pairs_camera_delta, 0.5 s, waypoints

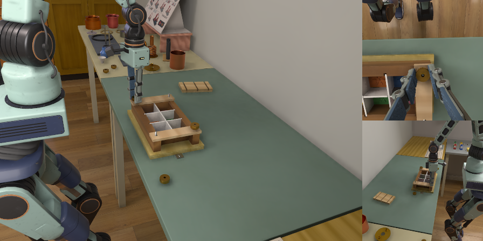R -164 -90 1056, -7 86 51, -59 -45 67, 26. Base. Camera 564, 6 -86 -51

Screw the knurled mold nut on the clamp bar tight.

position x=+2 y=-1 z=+0 rotation rx=+0.1 ry=+0.1 rz=-0.4 grip=+11 | base forward=+0 left=+0 turn_left=+0.0
